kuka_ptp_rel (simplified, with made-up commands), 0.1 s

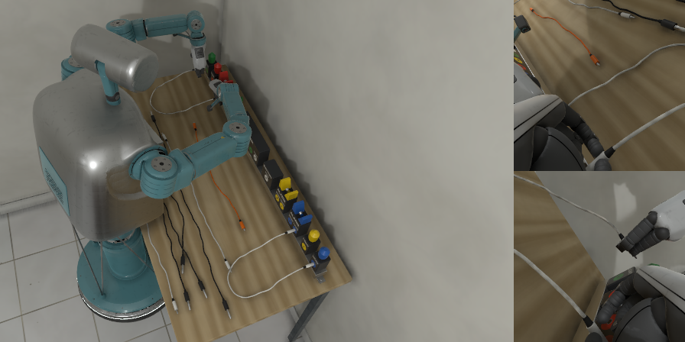R joints 88 -1 -96 60 86 -28 -22, 586 155 55, 27 15 -95, 18 96 21, 6, tips 19 32 106, 18 62 108, 7 43 72. L joints 87 41 -70 71 91 -91 -81, 575 292 109, 18 33 -93, 29 88 37, 0, tips 18 -35 106, 19 -55 107, 7 -45 63. Torso joints 249. Base. Camera -219 -854 1295, 45 40 -80, 77 -63 11

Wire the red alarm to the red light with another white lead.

R: PTP_REL {A1 1.31, A2 1.34, A3 -0.81, A4 2.99, A5 -1.42, A6 0.03, A7 3.19}
R: GRIP(5.9)
L: PTP_REL {A1 -0.43, A2 -0.37, A3 -0.16, A4 -0.26, A5 -0.24, A6 0.54, A7 -0.03}
L: GRIP(0.3)
